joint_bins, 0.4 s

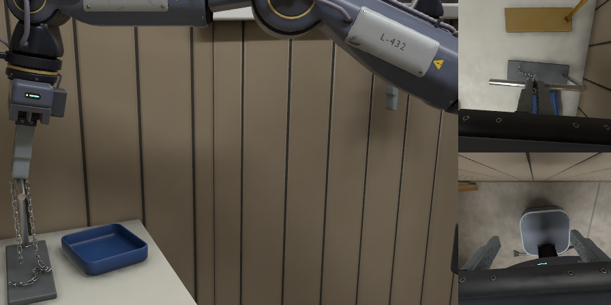R joints -50 36 -5 92 -12 66 51, 370 74 201, 0 0 -100, 0 -100 0, 110. L joints 49 49 -21 25 1 79 26, 392 776 162, 2 21 -98, 100 -9 0, 6. Torso joints 491. Camera -341 848 368, 85 -45 -26, -47 -88 0

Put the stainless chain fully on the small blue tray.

128 128 128 128 128 128 128 255 126 124 128 135 127 125 128 0 128
